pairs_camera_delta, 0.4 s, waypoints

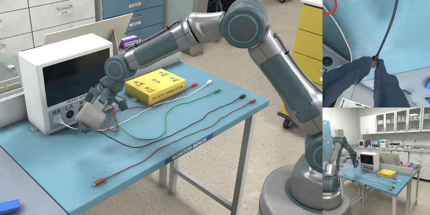R -245 64 1288, -52 73 45, -11 47 -88, 10. Base. Camera 805, 3 -86 -50

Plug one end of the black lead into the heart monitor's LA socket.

position x=-31 y=-35 z=+74 rotation rx=+1.3 ry=+22.7 rz=+13.8 grip=-10 | base forward=+0 left=+0 turn_left=+0.0
